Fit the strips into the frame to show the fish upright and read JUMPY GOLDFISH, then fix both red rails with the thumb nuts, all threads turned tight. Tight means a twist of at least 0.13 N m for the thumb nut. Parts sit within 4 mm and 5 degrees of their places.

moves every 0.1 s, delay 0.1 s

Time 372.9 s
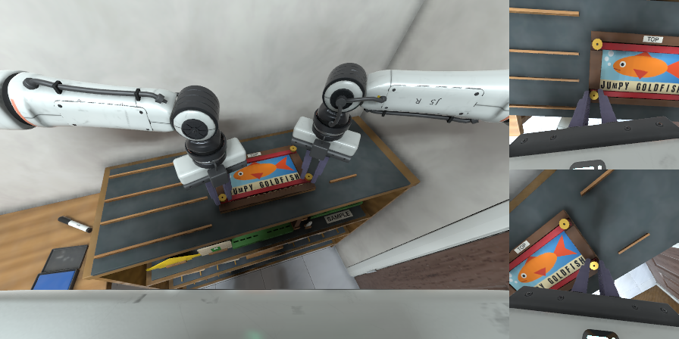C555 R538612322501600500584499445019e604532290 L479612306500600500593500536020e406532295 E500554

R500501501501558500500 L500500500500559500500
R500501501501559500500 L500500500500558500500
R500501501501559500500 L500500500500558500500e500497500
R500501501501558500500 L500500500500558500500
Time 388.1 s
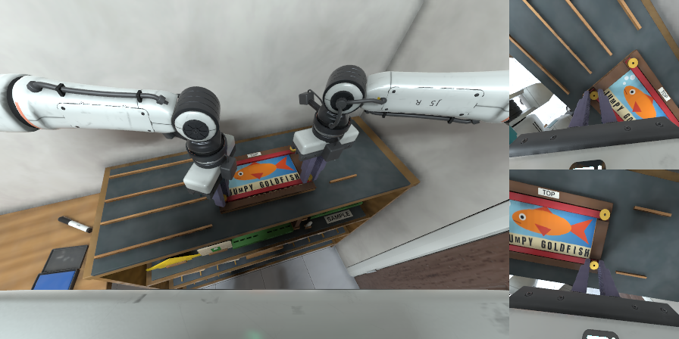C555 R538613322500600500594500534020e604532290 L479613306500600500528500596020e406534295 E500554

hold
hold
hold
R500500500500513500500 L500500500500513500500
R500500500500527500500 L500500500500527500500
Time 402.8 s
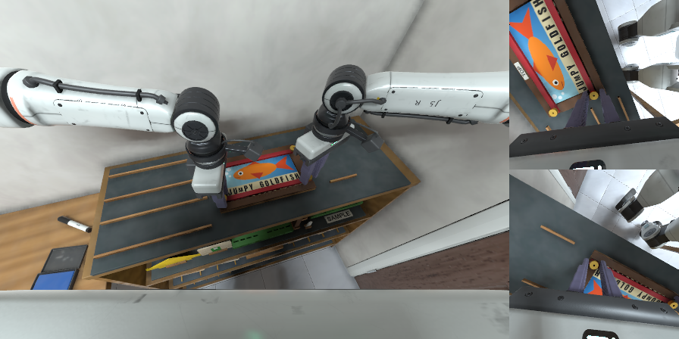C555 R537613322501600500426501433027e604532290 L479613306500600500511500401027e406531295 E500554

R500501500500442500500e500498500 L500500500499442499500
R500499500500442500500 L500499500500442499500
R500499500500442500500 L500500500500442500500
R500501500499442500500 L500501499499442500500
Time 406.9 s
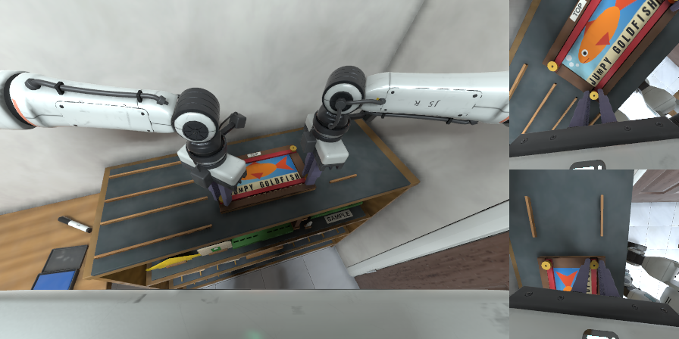C555 R537613322500600500499500400020e604532290 L479613306500600500581500441020e406532295 E500554

R500499500500555500500 L500500500501556500500e500495500
R500499500500553500500 L500500500500553500500
R500499500500533500500 L500500500500533500500
R500499500500512500500 L500500500500512500500
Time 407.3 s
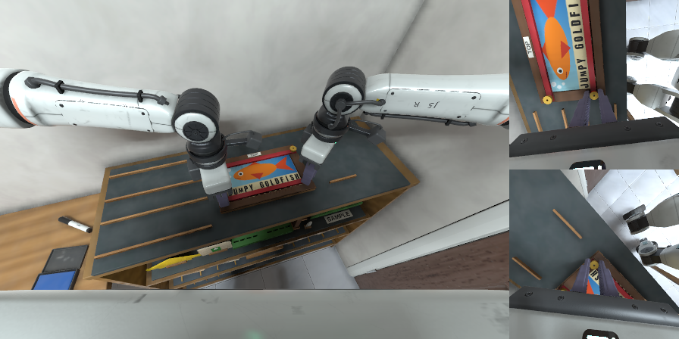C555 R537614322500600500435500424020e604533290 L479613306500600500523500403020e406531295 E500554

R500498500
hold
hold
hold
R500499500500524500500e499496500 L500500500501524500500e500499500
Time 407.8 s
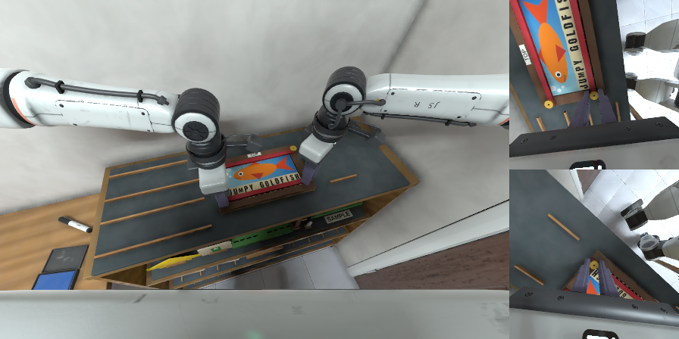C555 R538613322500600500433500425020e604533290 L479613306500600500521500402020e406531295 E500554

R500499500500549499500 L500500500501549500500
R500499500500557499500 L500500500501557500500
R500498500501554500500 L500500500501554500500
R500499500501535500500 L500500500500535500500e500497500
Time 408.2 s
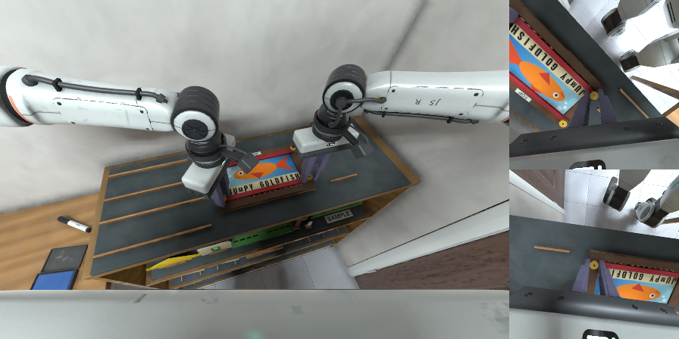C555 R538613322500600499401500483020e604532290 L479612306500600500456500410020e406531295 E500554

R500499501
R500499501500502500504
hold
hold
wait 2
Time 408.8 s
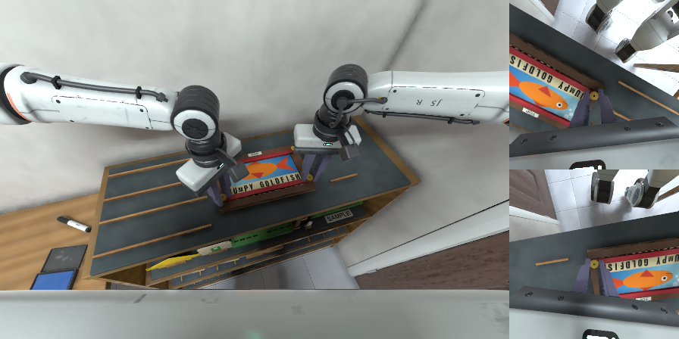C555 R538612322500600500400500503019e604532290 L479612306500600500439500420020e406530295 E500554

R499499500500525500500 L500500500500511500500
R499499500500549500500e500497500 L500500500500520500500
R500498501500557500500 L501500499500524500500
R499498501500555500500 L501500499500523499500
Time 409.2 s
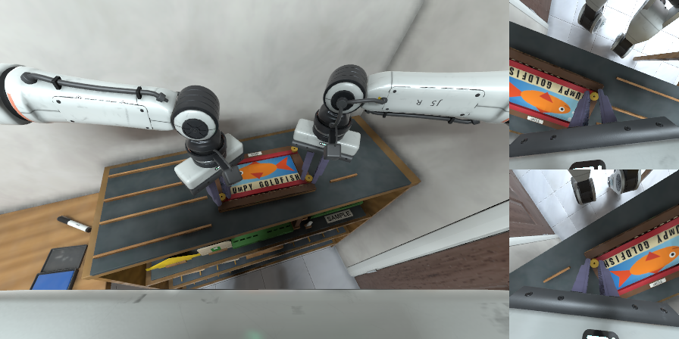C555 R538613322500600500412500547020e604532290 L479612306500600500426500433020e406530295 E500554

R498498501501536500500 L502500500500514499500
R497499500501514500490 L502500500500505499500
L502500500500501499504
hold
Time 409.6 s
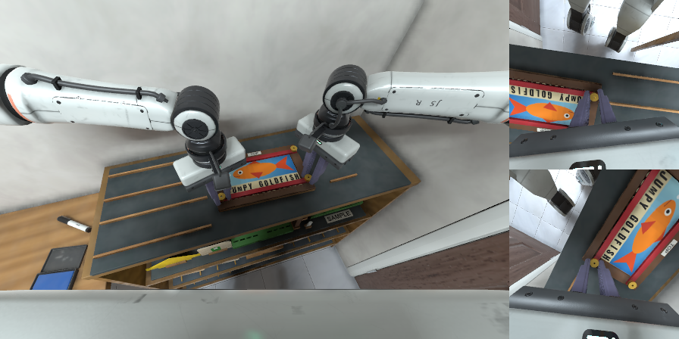C555 R538613323501600500439500579019e604532290 L479612306500600500415500447019e406530295 E500554

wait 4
R497498500500520501500 L501500500500524499500
R497498500500539501500 L501500500500549499500e501497500
R498499500500546501504 L501500500501558499500
R499499500500544501500 L502500499500556499500
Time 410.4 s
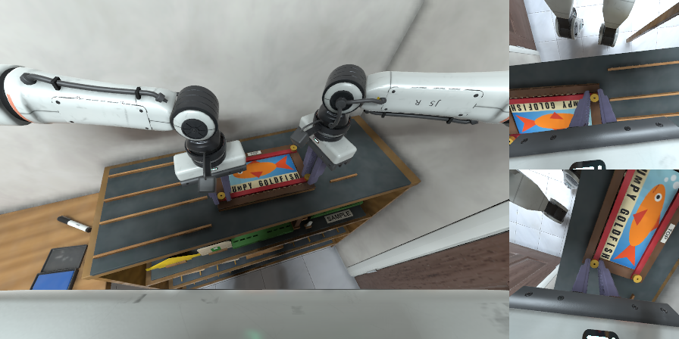C555 R538613322501600500463500593019e604532290 L479612306500600500402500478020e406530295 E500554

R498499501500529501500 L504500500500536499500
L505500500500513499500
L505500500
hold
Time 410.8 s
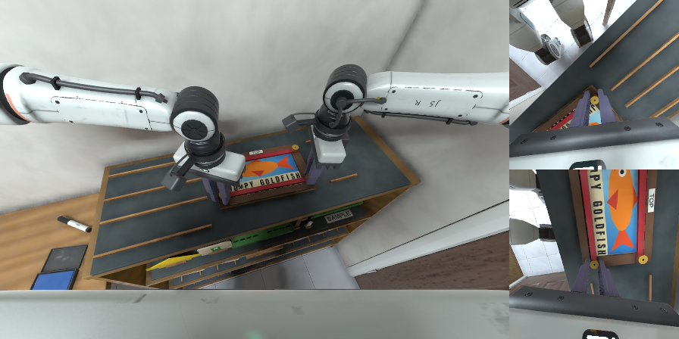C555 R538613323501600500503500600020e604533290 L478612306499600500405499530019e406530295 E500554

hold
hold
L505500500500516498500
L505500500500531498500e500499500
L506500500500537498500e500497500
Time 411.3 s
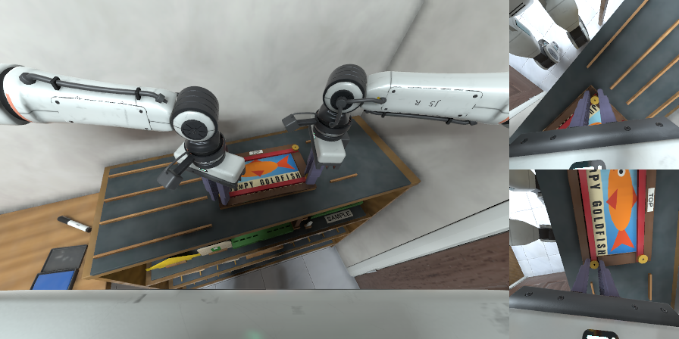C555 R539613323501600500504500600019e604533290 L478612306499600500410499544019e406530295 E500554

Re499498500 L507500500500535498500e502498501
L508500500500523498500
hold
hold
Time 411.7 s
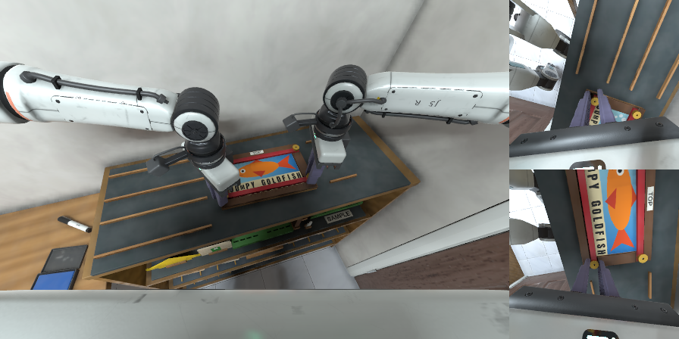C555 R539613323502600500504500600020e604533290 L477613306497600500434498575017e406529295 E500554

L508500500500510497500
L508500500500519497500
L509500500500522496500
L510500499499521496500
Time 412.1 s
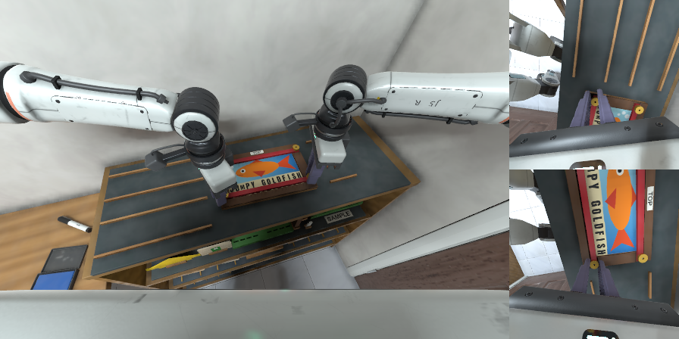C555 R540613323502600500504500600020e604533290 L477613306497600500451498587017e406529295 E500554

L510500499500513496500
L510500500500505496500
R491499497500500503500
hold
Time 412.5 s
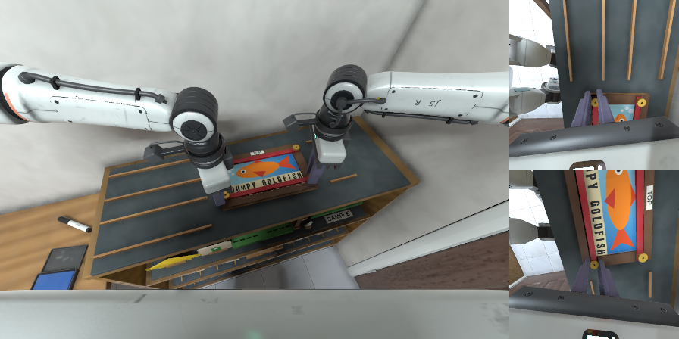C555 R540613323503600500505500600020e604532290 L477613306497600500460499592015e406529295 E500554

R491499497500500503510 L511500499500501497513
R491498497500500503508
hold
L510500500
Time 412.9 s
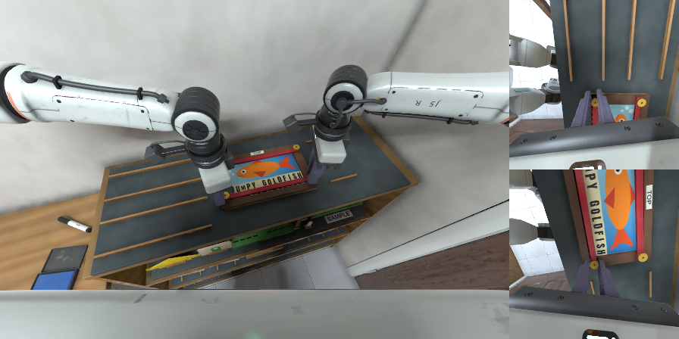C555 R540613323503600500505500600020e604532290 L477613306496600500460499592015e407529295 E500554

hold
hold
L500500500500500499500
hold
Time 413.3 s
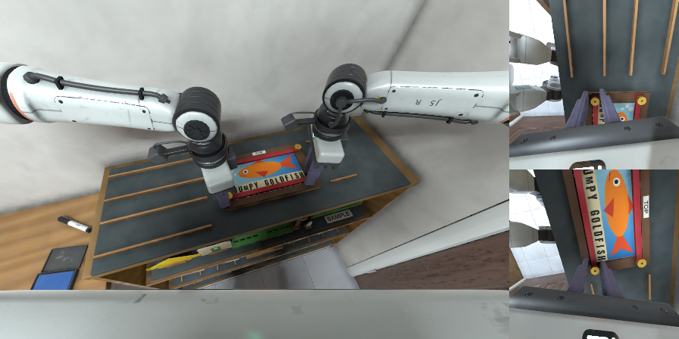C555 R538612323500600500505500600028e604532290 L479613306500600500461500592028e407529296 E500554

hold
R500501499499491500500 L500500500500492500500
R500501499499482500500 L500500500500482500500
R500501500500472500500 L500500500500472500500
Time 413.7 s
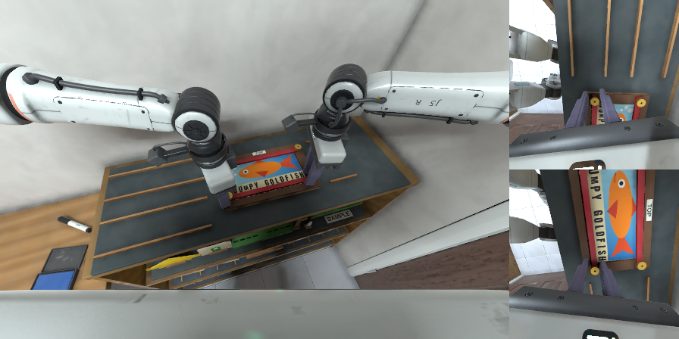C555 R537613322500600500495500600028e604532290 L479613306500600500453500588028e407530296 E500554

R500500500500465500500 L499500500500465500500e500498500
R500500500500462500500 L499500500500462500500
R500500501500462500500 L500500501500462500500
R501501501500469500500 L500500501500469500500
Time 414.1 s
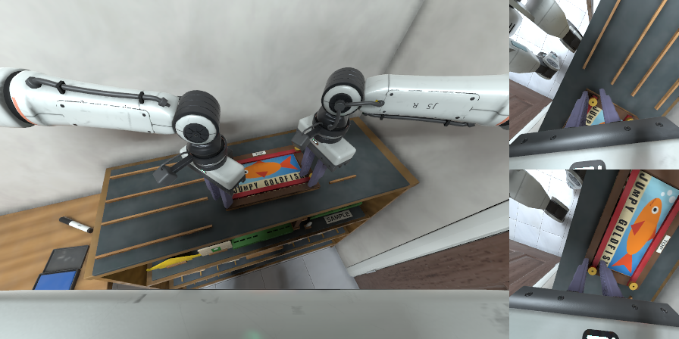C555 R537614322500600500446500584028e604533290 L479614305500600500415500553028e406531296 E500554

R500500501500478500472 L500500502501478500472
R500500500500489500500 L500500501501488500500
R500500501 L500500501500496500500
hold
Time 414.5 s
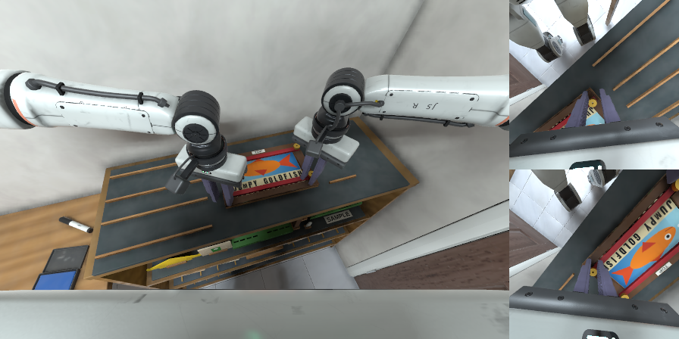C555 R537614322500600500425500566004e604534290 L479614306501600500404500527022e406531296 E500554

R501500501500500500500
hold
hold
hold
R501500501500517500500 L500500500500524500500e501496500
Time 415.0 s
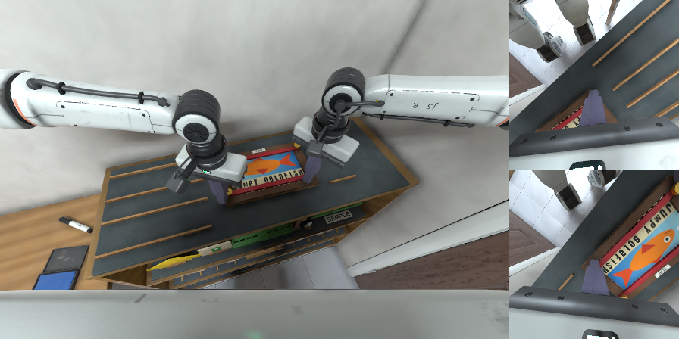C555 R537614322500600500424500565000e604534290 L479614306500600500404500527000e406531295 E500554

R501500501500533499500e500500500 L500500500500549500500
R502500500500539499500 L500500500500557500500
R501500500501536499500 L500500500500554500500
R502500500500523500500 L500500500500533500500
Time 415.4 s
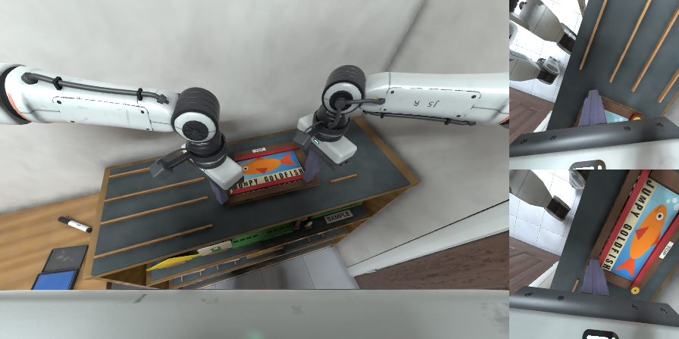C555 R537613323500600500461500592000e604533290 L479613306500600500442500582000e406530295 E500554

L501500500500511500500
R502500499500502499500
L500500500500500500500
hold
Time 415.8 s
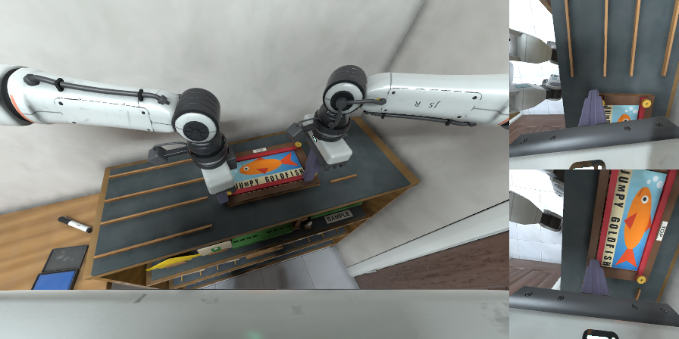C555 R537613323500600500473500596000e604533290 L479613306500600500459500591000e406530295 E500554

R502499499 L500499500
R501493498 L500493499
R500487498 L499488498500499500500
R500490500500499500500 L500491500500493500500
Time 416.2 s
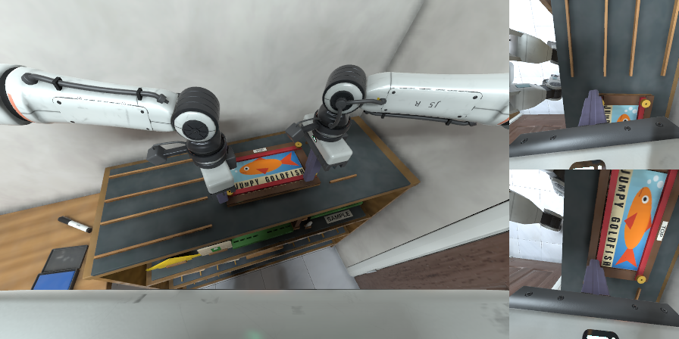C555 R537612322500600500473500596000e604533290 L479612306500600500459500591000e406529295 E500554

R501497501500497500530 L501496502500485500530
R503500503500495500500 L503499504500476500500e503495501
R504500504500493500500e501497499 L504500504500470500500
R504499504499492500500 L505500505500466500500
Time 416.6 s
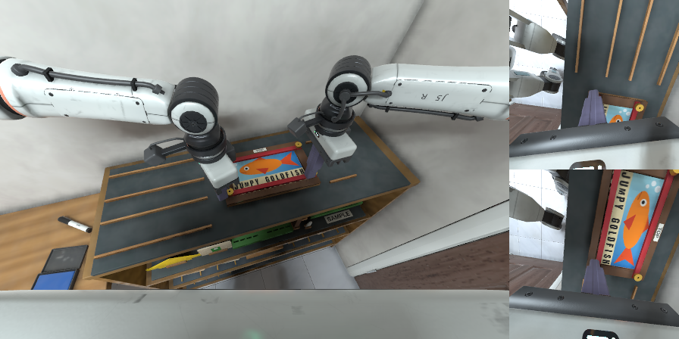C555 R538609323500600500468500595000e605531290 L480609307500600500436500576017e407527296 E500554

R504499504500492500500 L504499505500464500500
R504500504500492500500 L504500505500463500500
R504500504500492500500 L505500505500463500500
R504500504500493500500 L504500505500467500500
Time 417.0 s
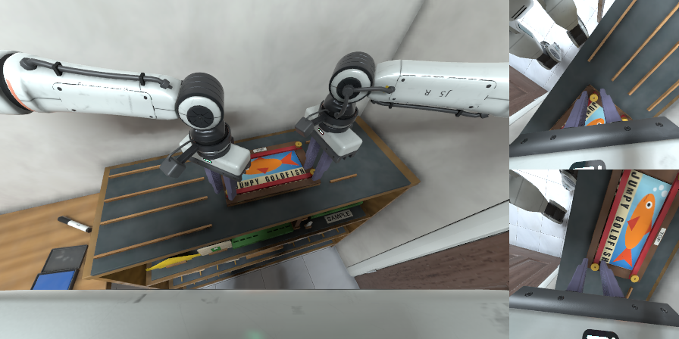C555 R540609325500600500456500590030e605531289 L482609309500600500405500531030e409527297 E500554

R503500504500494500500 L503499504500471500500
R502499503500495500500 L503499503500477500500e502498501
R502499502500497500500 L502500502500484500500
L501500501500492500500
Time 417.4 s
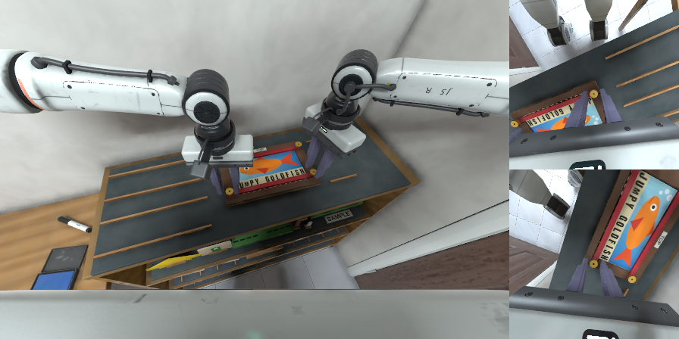C555 R541609326500600500449500586030e605531289 L483609310500600500400500494030e410528297 E500554

hold
hold
hold
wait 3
R500501500
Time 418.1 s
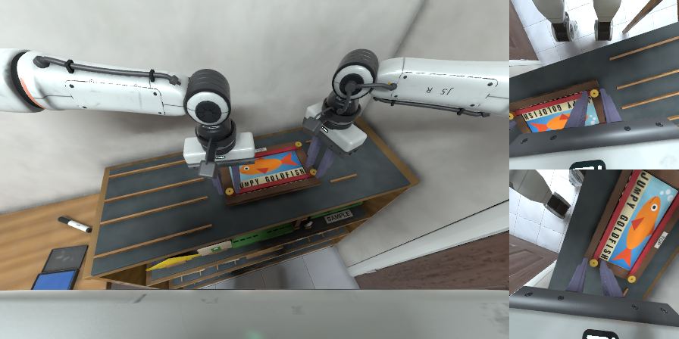C555 R541609326500600500449500586030e606531289 L483609311500600500401500487030e411527297 E500554

hold
hold
hold
R500502500 L500502500
R501504500 L500504500
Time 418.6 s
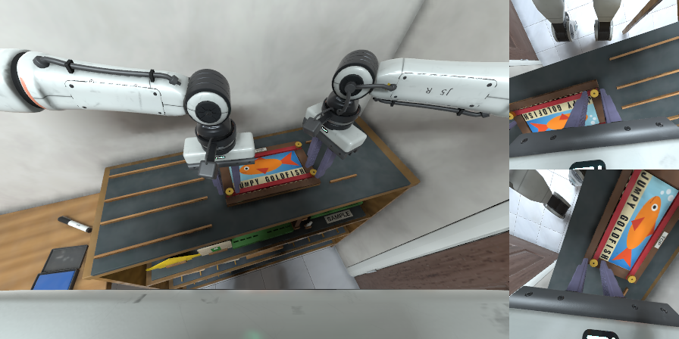C555 R541609327500600500448500586030e606531289 L483609311500600500401500487030e411528297 E500554

R501506500 L500506500
R500506500 L500506500
R500505500 L500505500
R500504500 L500505500
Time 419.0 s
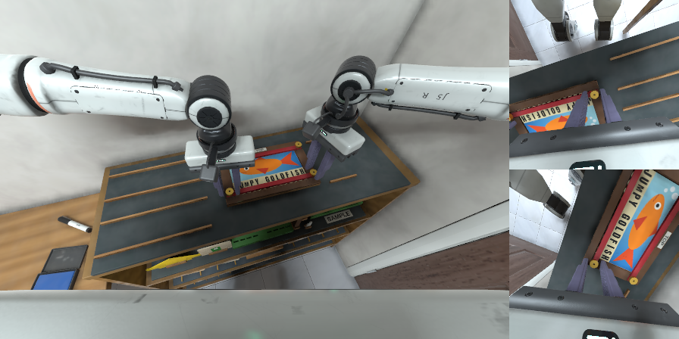C555 R542612327500600500448500586030e606532289 L483611311500600500401500487030e411529297 E500554

R500504500 L500504500
R500503500 L500503500
hold
hold
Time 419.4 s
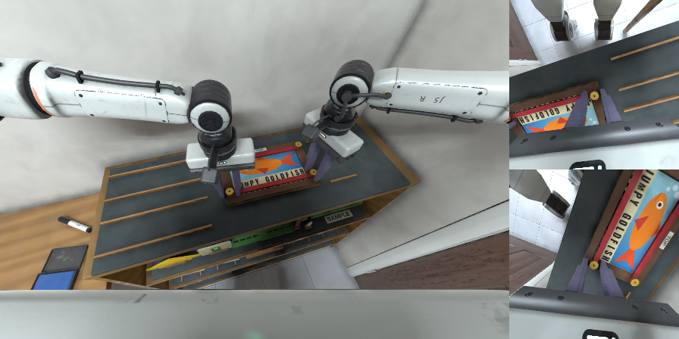C555 R542613326500600500448500586030e605533289 L483613311500600500401500487030e411530297 E500554

R500500500500499500470 L500500500500500500470
hold
hold
hold
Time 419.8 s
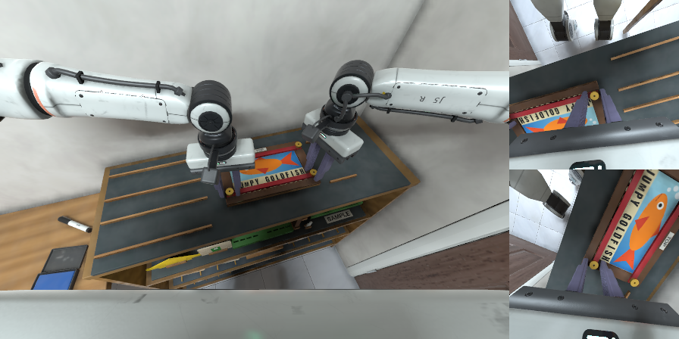C555 R542613326500600500448500585020e605533289 L483613311500600500401500487020e411530297 E500554

hold
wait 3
R500500500500510500500 L501500500500510500500
R500500500500520500500 L501500500500520500500
R500500501500525500500 L501500500500525500500e500497500
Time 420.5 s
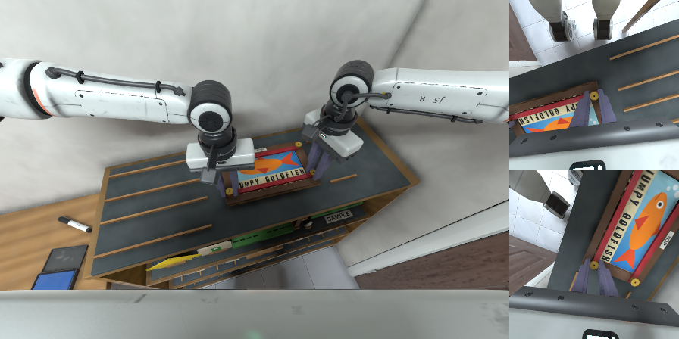C555 R542613326500600500456500590020e606533289 L483613311500600500400500496020e411530298 E500554

R500500501500524500500 L501500500500524500500
R500500501501515500500 L501500500500515500500
L501500500500507500500
hold
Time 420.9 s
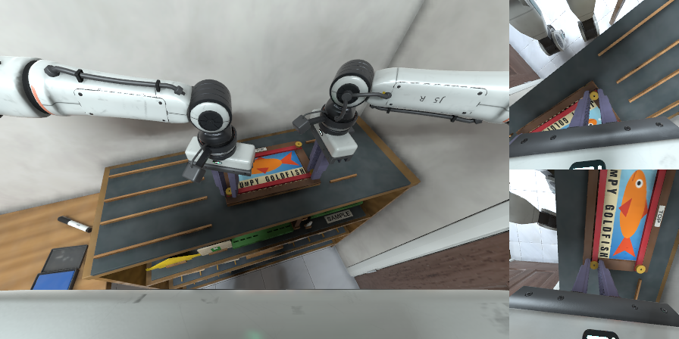C555 R542613326500600500480500598019e606533289 L483613311500600500402500520020e411529298 E500554

hold
R500500500500507500500
R500500500500513500500
R500500500500515500500
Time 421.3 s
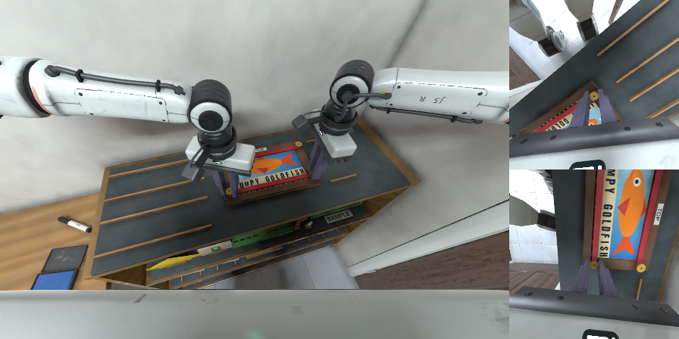C555 R542613326500600500484500599019e606533289 L483613311500600500402500522020e411529298 E500554

R500500501500515500500
R500500501500510500500
hold
hold
